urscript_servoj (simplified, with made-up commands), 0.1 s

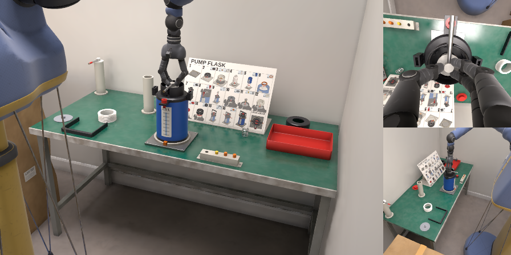R joints 105 52 -124 113 -65 0 57, 674 -343 296, 0 1 -100, -3 100 1, 13, tips 0 -18 176, 15 17 178, -15 18 178. Torso joints 874. Base. Camera -838 -968 846, 85 30 -43, 34 -94 2
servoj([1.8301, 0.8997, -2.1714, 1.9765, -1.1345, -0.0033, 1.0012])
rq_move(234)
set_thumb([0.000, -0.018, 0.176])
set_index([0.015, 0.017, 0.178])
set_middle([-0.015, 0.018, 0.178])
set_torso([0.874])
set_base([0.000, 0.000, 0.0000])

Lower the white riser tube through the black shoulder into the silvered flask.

servoj([1.7955, 0.9012, -2.1542, 1.9662, -1.1305, -0.0235, 0.9927])
rq_move(255)
set_thumb([0.000, -0.010, 0.173])
set_index([0.015, 0.010, 0.176])
set_middle([-0.015, 0.011, 0.176])
set_torso([0.873])
set_base([0.000, 0.000, -0.0001])
